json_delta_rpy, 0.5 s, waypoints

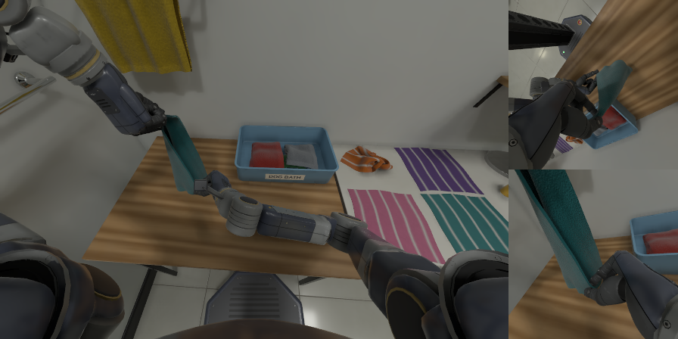R 389 177 154, 11 78 -62, 99 -14 0, 0, tips 15 36 126, 17 52 126, 7 44 66, -10 42 58, -22 41 52. L 435 210 387, 75 -30 -59, 64 8 76, 0, tips 19 -38 123, 16 -54 124, 7 -45 63, -10 -43 56, -22 -41 51. Base. Head 0 52. Camera 108 1 615, 61 0 -79, 0 -100 0

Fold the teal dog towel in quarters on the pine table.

{"right": {"position": {"x": -2.1, "y": 2.2, "z": -0.1}, "rotation": {"roll": -0.2, "pitch": 0.1, "yaw": -5.0}, "grip": 0.11, "thumb": {"thumb_x": -0.1, "thumb_y": -6.7, "thumb_z": -1.9}, "index": {"index_x": -1.3, "index_y": 12.0, "index_z": -1.1}, "middle": {"middle_x": -1.0, "middle_y": -0.5, "middle_z": 8.8}, "ring": {"ring_x": 0.1, "ring_y": -1.7, "ring_z": 7.0}, "little": {"little_x": 0.4, "little_y": -1.3, "little_z": 6.6}}, "left": {"position": {"x": 0.4, "y": 0.6, "z": 0.1}, "thumb": {"thumb_x": -2.5, "thumb_y": -8.3, "thumb_z": -3.0}, "index": {"index_x": 1.0, "index_y": 7.9, "index_z": -3.0}, "middle": {"middle_x": -0.1, "middle_y": 1.1, "middle_z": 1.3}, "ring": {"ring_x": 0.0, "ring_y": 0.1, "ring_z": 0.1}, "little": {"little_x": 0.5, "little_y": 0.2, "little_z": 0.3}}, "base": {"forward": 0.1, "left": -0.2, "turn_left": 0.0}, "head": {"pan": 0.2, "tilt": 0.0}}
